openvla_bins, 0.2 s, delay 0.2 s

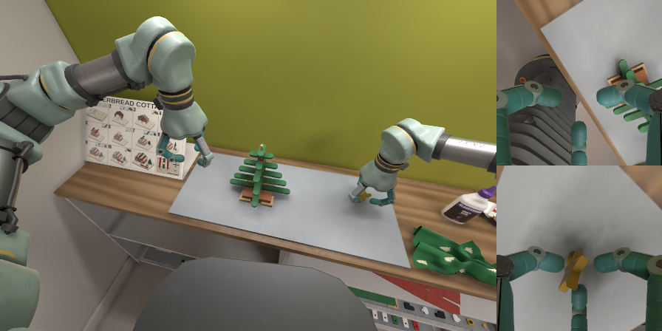R 362 103 638, 0 69 72, -12 72 -69, 35, tips 0 -26 133, 22 13 132, -22 13 132. L -134 -18 497, 0 69 72, 22 -70 68, 42, tips 0 29 132, 25 -14 132, -25 -15 132. Base. Camera 567, 0 -69 -72

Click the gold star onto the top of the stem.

127 127 128 128 128 128 63 128 128 128 128 128 128 128 128 128 128 128 128 128 128 128 74 128 128 128 128 128 128 128 128 128 128 128 128
